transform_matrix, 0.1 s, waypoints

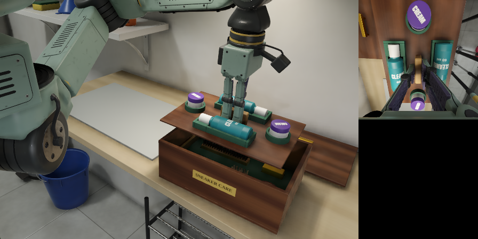R 575 -203 178, 3 3 -100, -100 -7 -3, 13. Base. Camera 72 -437 462, 69 53 -49, 62 -79 3
matrix: 0.072 -0.997 0.026 0.575 -0.997 -0.071 0.032 -0.203 -0.030 -0.028 -0.999 0.178; gripper: 0.013
base: 0.000 0.000 0.000

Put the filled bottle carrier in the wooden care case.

matrix: 0.069 -0.997 0.027 0.573 -0.997 -0.069 0.024 -0.217 -0.022 -0.028 -0.999 0.154; gripper: 0.000
base: 0.000 0.000 0.001
